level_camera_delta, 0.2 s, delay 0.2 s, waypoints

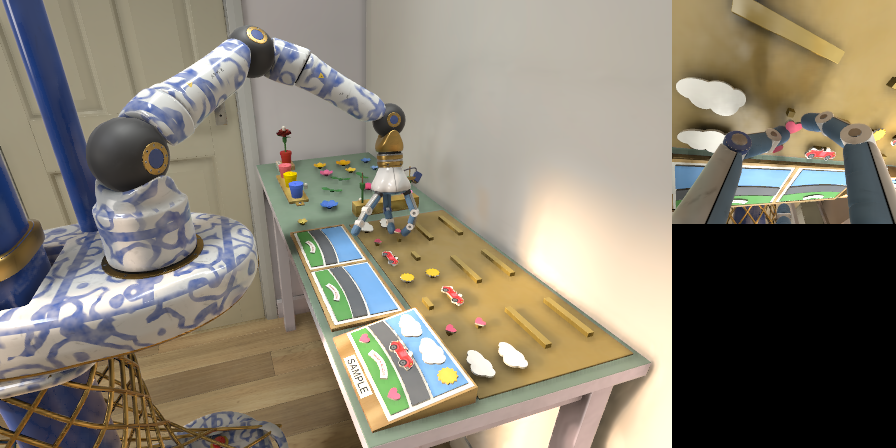R 120 441 861, 3 97 -25, 14 -25 -96, 79, tips 0 -2 143, 25 15 147, -97 56 127. Base. Camera 470, -1 44 90, 100 3 0

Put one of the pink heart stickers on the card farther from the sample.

R433485508501499500499t500500500i499499500m500500500 B500500500
